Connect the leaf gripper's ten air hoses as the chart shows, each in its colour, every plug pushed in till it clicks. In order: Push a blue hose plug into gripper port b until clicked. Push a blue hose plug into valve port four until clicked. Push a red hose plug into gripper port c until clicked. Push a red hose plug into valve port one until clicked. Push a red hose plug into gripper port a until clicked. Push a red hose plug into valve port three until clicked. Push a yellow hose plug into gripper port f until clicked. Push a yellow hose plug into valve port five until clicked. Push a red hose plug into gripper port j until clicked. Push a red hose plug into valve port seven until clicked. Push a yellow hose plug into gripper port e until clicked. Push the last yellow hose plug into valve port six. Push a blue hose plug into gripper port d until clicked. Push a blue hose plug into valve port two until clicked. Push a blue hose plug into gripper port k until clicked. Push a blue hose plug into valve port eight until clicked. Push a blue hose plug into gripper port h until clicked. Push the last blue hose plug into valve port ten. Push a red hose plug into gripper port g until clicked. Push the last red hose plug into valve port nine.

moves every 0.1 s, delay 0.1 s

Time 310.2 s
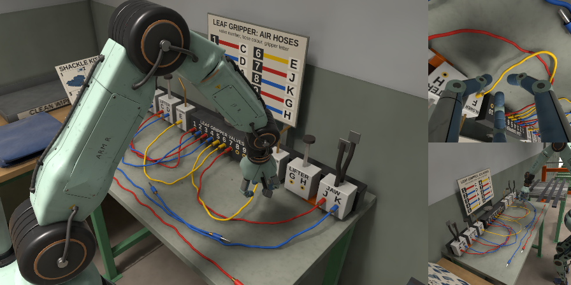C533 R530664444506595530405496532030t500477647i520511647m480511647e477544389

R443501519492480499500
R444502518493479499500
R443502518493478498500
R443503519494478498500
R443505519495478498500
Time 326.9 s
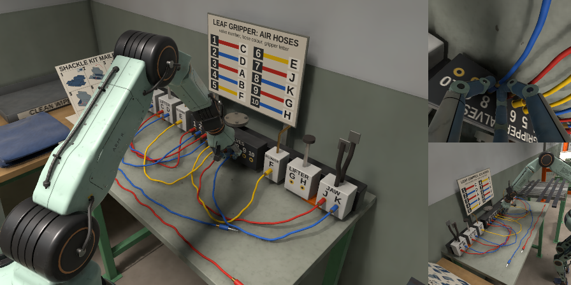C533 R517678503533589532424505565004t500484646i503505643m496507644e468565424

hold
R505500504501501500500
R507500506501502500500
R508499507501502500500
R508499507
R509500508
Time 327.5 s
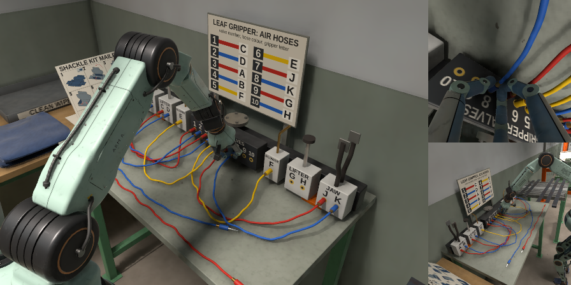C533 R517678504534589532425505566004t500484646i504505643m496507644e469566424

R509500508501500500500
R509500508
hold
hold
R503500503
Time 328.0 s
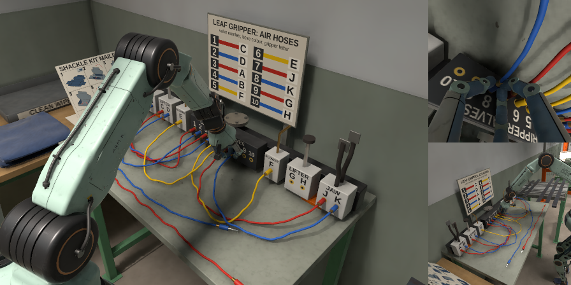C533 R518678504533589531426504567005t500484646i506505644m497507643e469567425

R498500498
R498500498
R499500498t500530481i471481472m528480472
R500500499t500522487i479486482m520485482
Rt500507496i498497496m501496496
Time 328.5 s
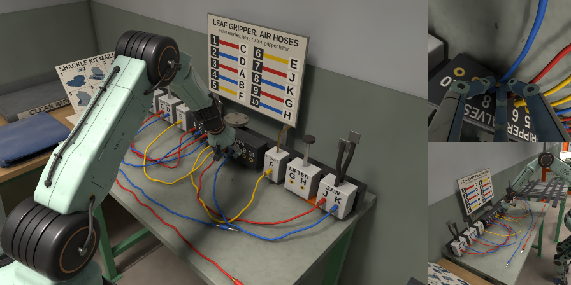C533 R517678504534588532426504567005t500484646i505505644m496507644e468565424

Rt500495500i513506502m487504502
R499500498t500494500i516507503m486504502
R498500497t500494501i518507504m488504503
R497499497i509503502m493503502
R496498497t500499501i502501501
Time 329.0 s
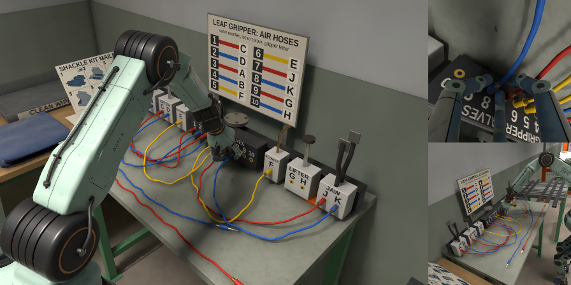C533 R517678503534588532425504567029t500477646i520512646m482511646e468565424

R496498497
Rt500501500i498500500
hold
Rm500499500
hold
R499497499
R495486495501500500500
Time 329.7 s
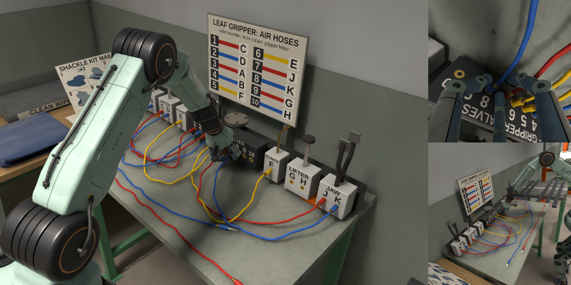C533 R515677502534588532425504567030t500477647i520512647m480511647e468564423

R491475488502501500500
R489472472501505503500
R488476457500511507500
R489484448499516510500
R491492444498519511500
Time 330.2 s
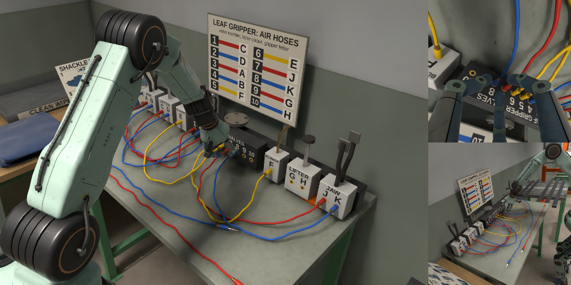C533 R511666490532589532431499572030t500477647i520512647m480511647e463551413

R493498442498522512500
R493501442498524513500
R493503442498526513500
R493506442497527513500
R493512443496527513500
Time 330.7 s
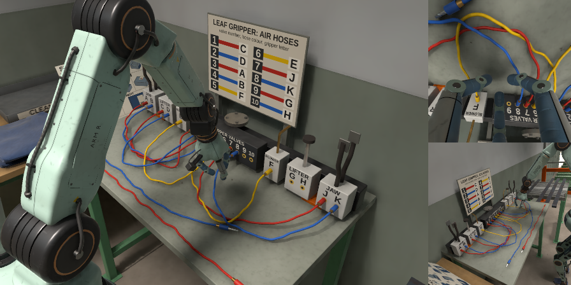C533 R506665459522596519467489594030t500477647i520512647m480511647e461541397

R494518447495525512500
R495526455494522512500
R495531466494518511500
R497528478494512508500
R498522486495507505500
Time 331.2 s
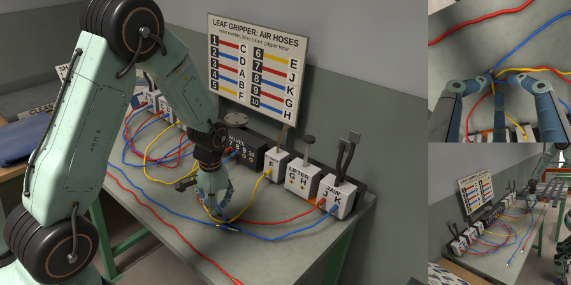C533 R503676433505600505511495599030t500477647i520512647m480511647e467542394

R499512493498503503500
R499504498499501501500
R500500500
hold
R502500501
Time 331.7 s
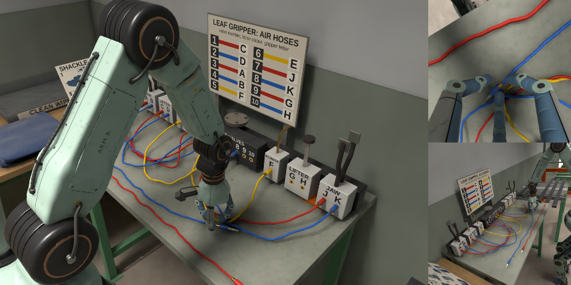C533 R502682429500600500518500598030t500477647i520512647m480511647e471545397

R508500503
R514501505500501500500
R514501505
R511502504500501500500t500501500i499499500m501500500
R505507502t500506498i493495497m508496497
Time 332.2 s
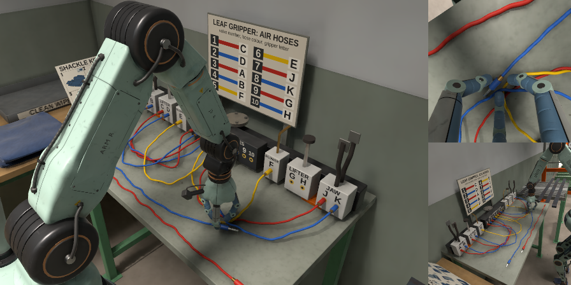C533 R507683431500600500519500598030t500477647i520512647m480511647e473547398

R501512499t500501500i499499500m501500500
R498509495t500507497i491495496m509495496
R497504491t500499501i502501501m498501501
R497503493
R499504497t500497501i503502502m497502502
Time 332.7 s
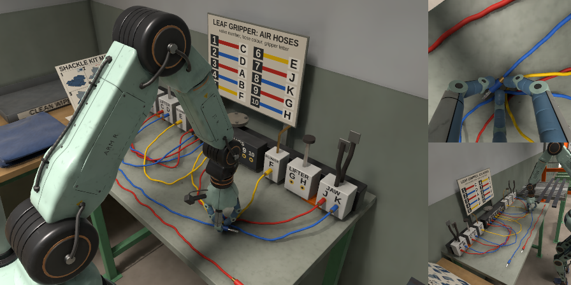C533 R507687429500600500520500598017t500483645i514508644m486508644e476549399

R499505499t500505498i495497498m506497498
R500506500499500501500t500511495i488492494m514492493
R500505501494500503500t500516492i481489489m520488488
R501504502489500504500t500517491i479488487m520487486
R502503502491500502500t500517491
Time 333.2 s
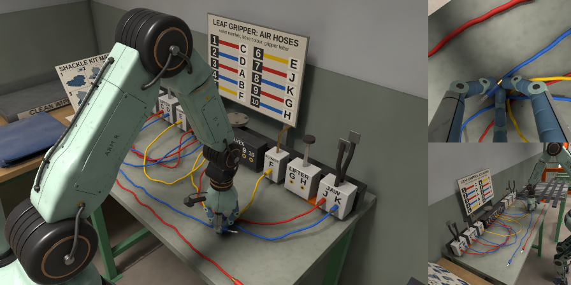C533 R507688429498600497520504598009t500485644i510506642m492507643e477550401

hold
Rt500509496i489494494m510491493
Rt500504499i494498498m505494497
Rt500500501i499500501m501496500
Rt500497502i503503502m497499502
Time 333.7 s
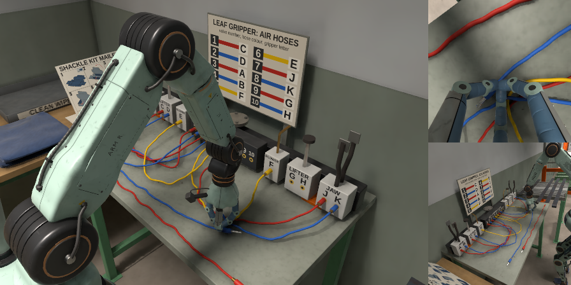C533 R507688429496599489520512597000t500491642i506502641m495506642e477552403

Rt500498502i502502502
hold
Rt500500501
Rm499498500
Ri501501501
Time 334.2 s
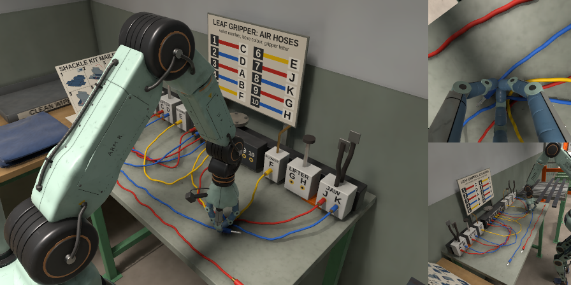C533 R507688429496599489520512597002t500489644i506503642m493507643e477552403

hold
hold
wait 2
R501500500i502502502
R501497500t500495502i506504503m494501502
Rt500490502i511507504m489504503
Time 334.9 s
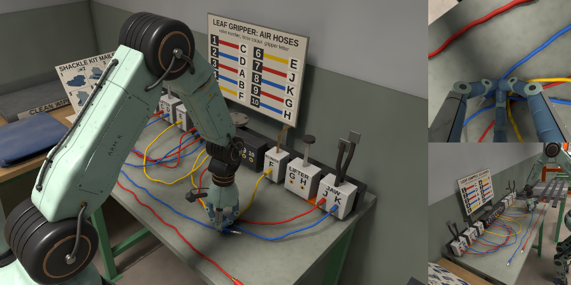C533 R507688429496599489520512597003t500489644i506503642m493507643e477552403

Rt500489502i512507503m488505503
Ri509506502
Ri505503501
hold
hold
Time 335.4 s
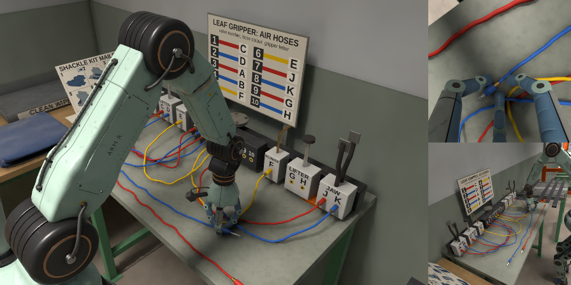C533 R507687429496599489520512597029t500477646i519511646m481511646e477552403

hold
R497492500503500498500
R493486500506499497500
R488488500508499498500
R486493500507499498500
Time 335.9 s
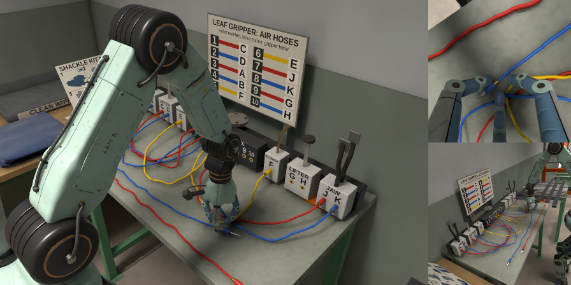C533 R505684429499600495519505598030t500477646i520511646m480511647e474548400

R491497500504499499500
hold
hold
hold
R510503498500505500500
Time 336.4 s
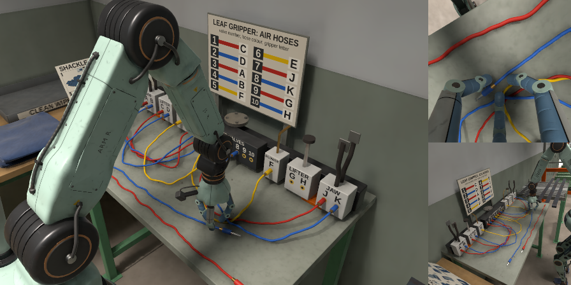C533 R502682429500600500518500598030t500477646i520511646m480511647e471545397

R519505497500509500500
R520506496500509501500
R515506497500507500500
R507508498t500506498i493496497m507496497
R502510500t500504500i496498500m504498500
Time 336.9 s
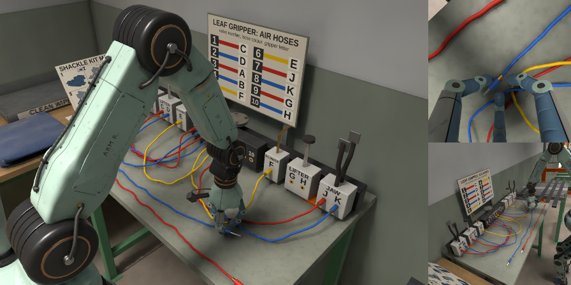C533 R510685428500600500531500595030t500477646i519511646m480511647e476548397

R500509500t500505498i493496497m507496497
R500507500500500501500t500502501i499499501m501500501
R501504502495500503500t500503501i498499501m502499501
R501502503489500505500t500497501
R501502502491500504500i498498501m497501501
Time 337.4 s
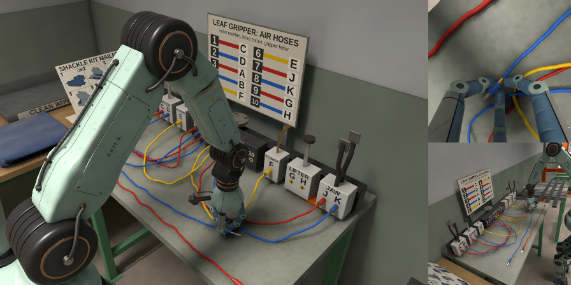C533 R510688428497600495531506595017t500482647i514508646m487508645e479551400

Ri497498501
hold
Ri497499501
Ri497498500
hold
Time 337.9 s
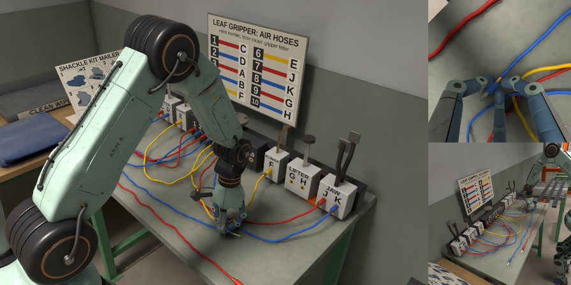C533 R510688428494599490530511595017t500479646i510505646m486508645e479553402

Ri497498500
Ri497499501
Ri497499501
Ri497498501
Ri496498500
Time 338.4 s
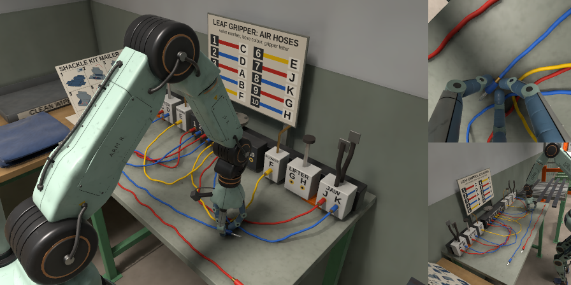C533 R510688428494599490530512595014t500478647i506504646m485508645e479553402

Ri496498500
Ri496498500
hold
R500502499t500510496i491494493m509495496
Rt500518492i482489485m518490490
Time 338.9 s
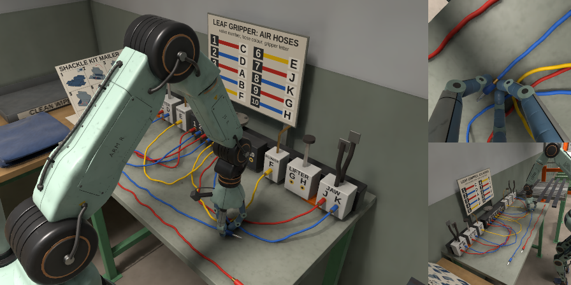C533 R510688428495599490530512595012t500478647i502502646m485508645e479553402

R500501500t500523489i478486479m523487484
R500500500t500513494i486491489m514493492
Rt500510496i489492492m511495494
Rt500506498i494495496m506498498
Rt500502499i498497498m502500499
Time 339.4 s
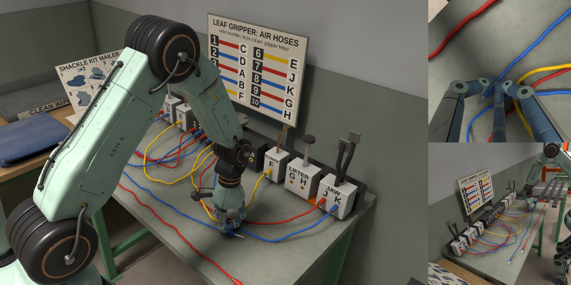C533 R510688428494599489530512595005t500483645i498501644m489505644e480553402

Rt500503499i497497498m503499499
hold
hold
hold
Rt500505498i496496497m505498498
Rt500506497i495495496m506497497
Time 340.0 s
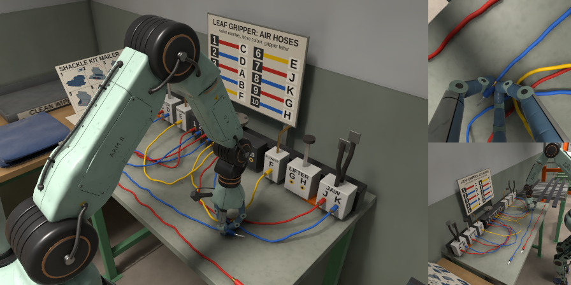C533 R510688428494599489530512595006t500482646i499501644m488506645e479553402

Rt500507497i494495496m507497497
Rt500505498i495496497m506498498
Rt500504499i497497498m504499499
hold
R500498500
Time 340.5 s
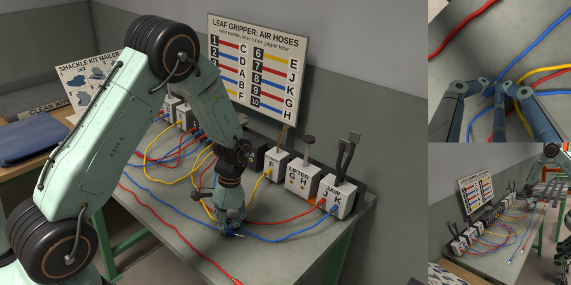C533 R510688428494599489530512595006t500482646i499501645m488506645e479553402

R500485500502498499500
R503471502504494498500i496496497m505498498
R516464506505485497500t500504498
R529467511504476498500
R539477515503471500500i495496497
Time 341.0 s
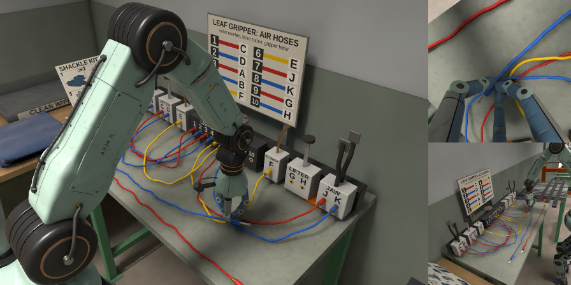C533 R515676430499600495515505599005t500484646i499501645m488506645e475547397

R541489516501469501500
R542496516501469502500
R541499516501469502500
R541501516502468501500
R542502518502468501500
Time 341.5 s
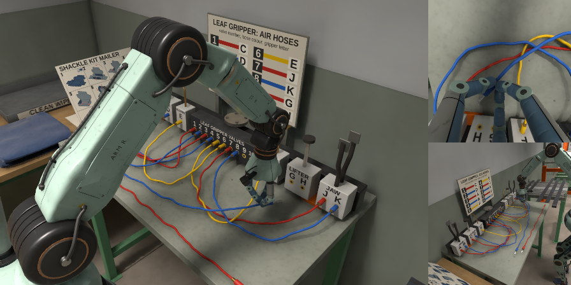C533 R537671439498600497458502591005t500484645i499501645m488507645e483553399

R541506520502471500500
R538511521502475500500
R529513518502482499500
R519513514502490499500
R508508508
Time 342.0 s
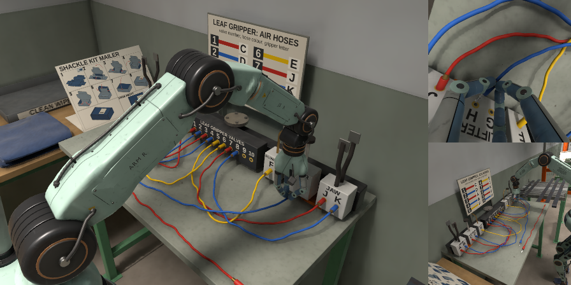C533 R556675449499600499423500563005t500484645i499501645m488507645e495569405

hold
hold
R500500500500500499500
hold
hold
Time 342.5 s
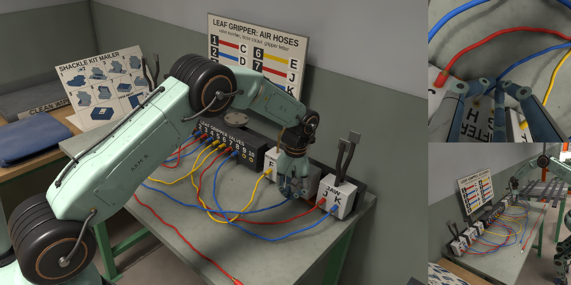C533 R557677450499600499422500562004t500484645i499501645m488507645e496572406

R494502497500503500500
R488505494499507501500
R485506493499512501500i497499497m505497498
R487507494500516500500t500503499i496498496m506497497
R491506496500515499500t500501502i505503502m502499502
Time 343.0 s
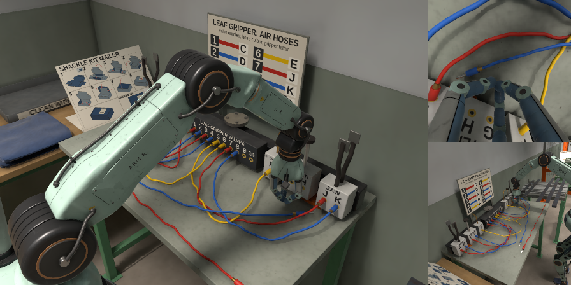C533 R552679448499600499431500572003t500485645i499499644m489506645e495569405

hold
Rt500502501m502499501
R500500500t500505500m505497500
Rt500501500i504503501m501499500
Rt500488500i518511500m488507499
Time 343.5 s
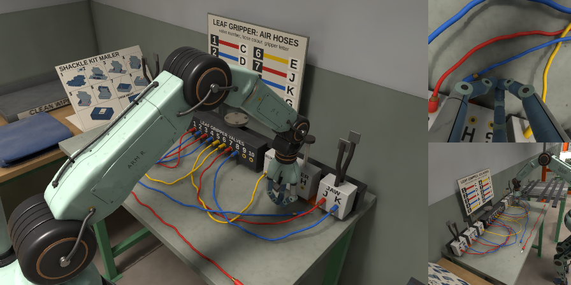C533 R551680447499600499438500579002t500488647i504502647m491505648e494568405

hold
hold
hold
hold
hold
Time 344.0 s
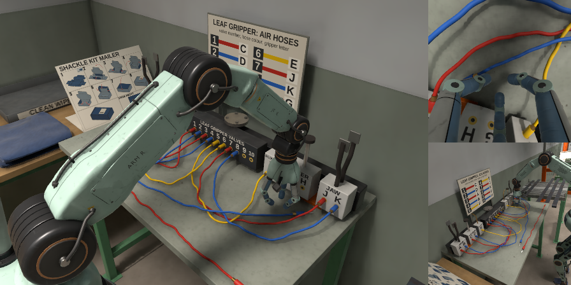C533 R551680447499600499438500579034t500475647i521512646m478512646e494568405

hold
R502500496500507499500t500501500i499500500
R504500492501515499500t500504498i495497498m505497498
R504501490501521499500t500504500i496498500m504498500
R504503490501525499500t500503499i497498499m503498499
R503506492501524499500t500506498i493496497m507496497
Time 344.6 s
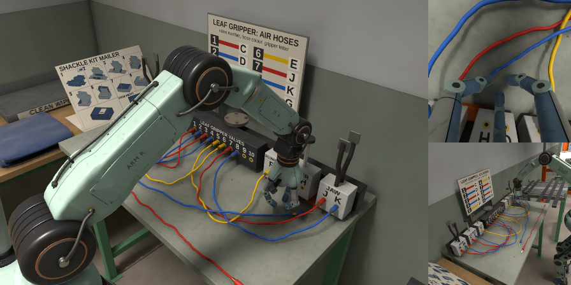C533 R552681444501600500459500591026t500479646i518510646m482511646e494567403

R502509495500521499500t500501500i499499500m501499500
R501511498500516500500t500503499i495497498m505497498
R500511500499510501500t500498502i502501502m498501502
R500510500t500502499i497499499m503499499
R500509500t500498501i502501502m498501502
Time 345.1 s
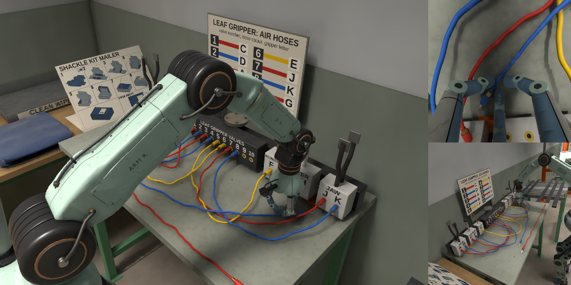C533 R553686442500600500489500599019t500481646i515508645m485509645e496569403

R500507500t500503499i496498499m504498499
R500505500t500502502i499499502m501499502
Ri498499501m502499501
Rt500502501i498499501m502499501
Rt500504500i497498500m503498500
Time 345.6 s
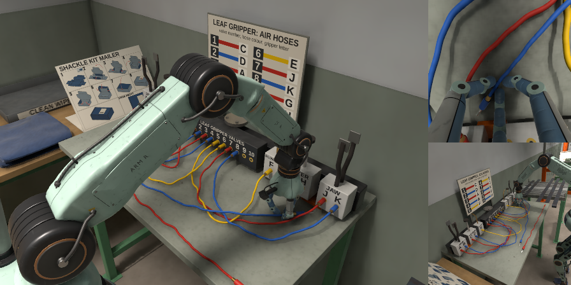C533 R553688442501600500488500599014t500484647i512507646m487508646e497571404

Rt500505500i496498500m504498500
Rt500505500m503498500
Rt500505500i496498500m504497500
Rt500506500i495497500m505497500
Rt500507499
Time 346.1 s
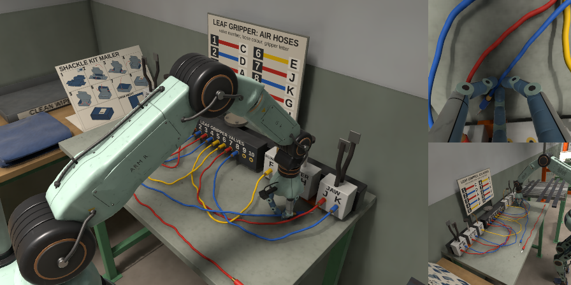C533 R553688442501600500488500599009t500487648i510506647m489507648e497571404

R500504501500500501500t500502499i493496499m502499499
Rt500508496i492495496m508495496
Rt500513494i487493493m513492493
Rt500517492i483491489m518489489
hold
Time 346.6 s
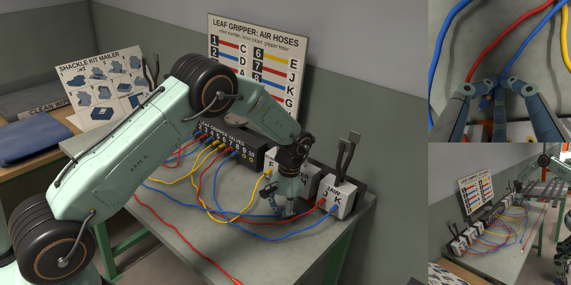C533 R553687442500600500489500599006t500488648i509505648m490506648e497571404

hold
hold
hold
hold
hold
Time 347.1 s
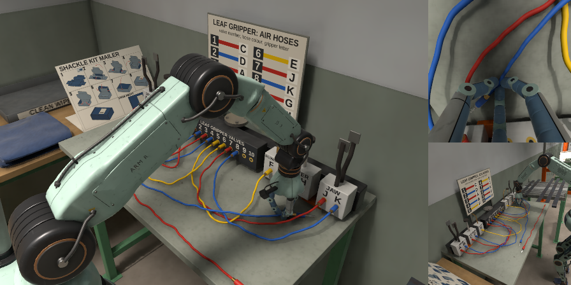C533 R553687442500600500489500599005t500489648i509505648m491505648e497571404

hold
R492502501
R485500502
R479500504
R477500504
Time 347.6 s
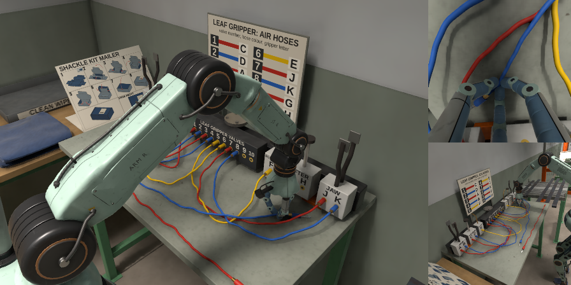C533 R549687443500600500489500599005t500489648i508505648m491505647e495569404

R480500503
R485500503m516491490
R492499502t500508495i490494493m510494493
Rt500497497i502501497m498501497
R499499500t500489499i510505499m490505499
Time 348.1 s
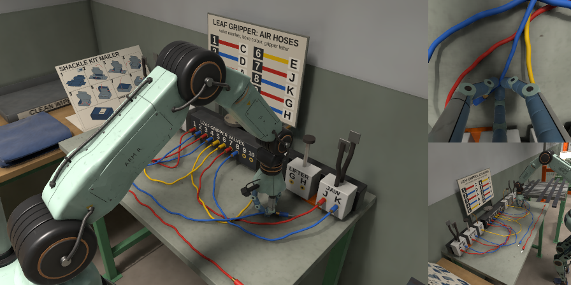C533 R541687444500600500488500599005t500489648i509505647m491506647e491565405

R500499500t500488500i511506500m488506500
R500497500t500490500i510506501
R500495500t500496500i505503501m495503501
R500492500m499501500
R500490500t500501500
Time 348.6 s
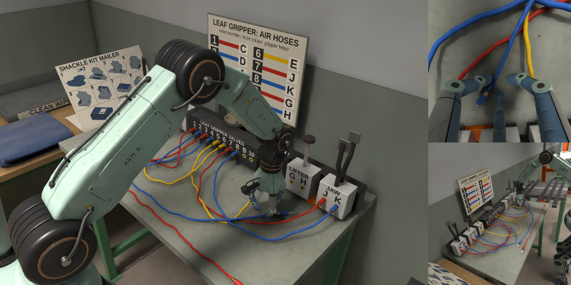C533 R541685444500600500488500599031t500476647i520512647m480511647e491565405

R500493500
R500497500
hold
hold
R501493497501499499500
R503487495501498499500
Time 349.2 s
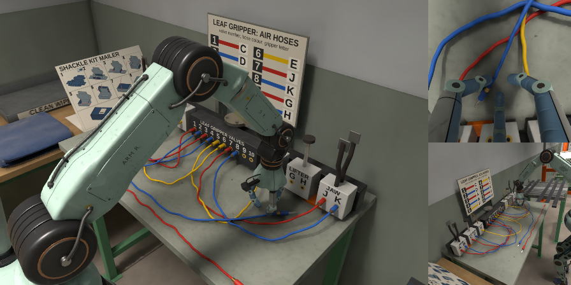C533 R541683444500600500488500599030t500477647i520512647m480511646e490563404

R504489492501495500500
R505494490500493500500
R506497488499493500500
R507498488499494501500
R504499492
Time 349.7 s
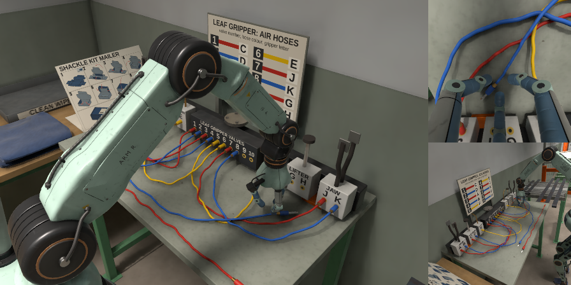C533 R543678440501600501479500598030t500477647i520512647m480511646e489560401

hold
hold
hold
R508502506500501500500
R515503511500502500500
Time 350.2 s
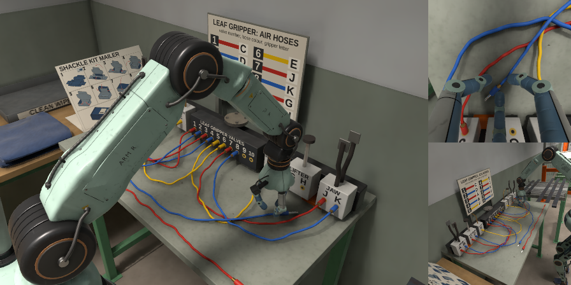C533 R544678438500600500477500597030t500477646i520512647m480511646e490560400

R516504512500502500500
R514504511
R511503509500501499500
R508504506i499499499
R504507503500501500500t500506498i492495496m507496497
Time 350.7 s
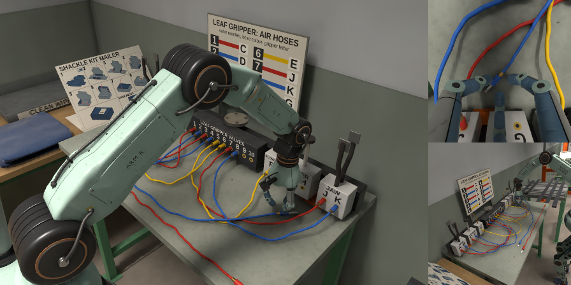C533 R552680443500600500479500598030t500477647i520512647m480511646e494566403

R501511501t500502500i498499500m502499500
R500515500t500507497i491495496m509495496
R500518500t500501501i500500501m500500501
R500514500t500504499i495497498m505497498
R500508500t500500502i500500503m499500503
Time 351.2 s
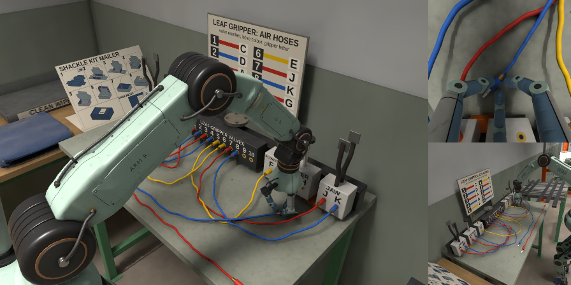C533 R553686444500600500480500598016t500483645i513508644m487508644e496571405

R500504501494500499500t500498501i499499502m501499502
R500503503488500499500i499499502m496502502
R500503503490500499500t500498500i497497501
Ri497498501
R500504499499500500500i496498501
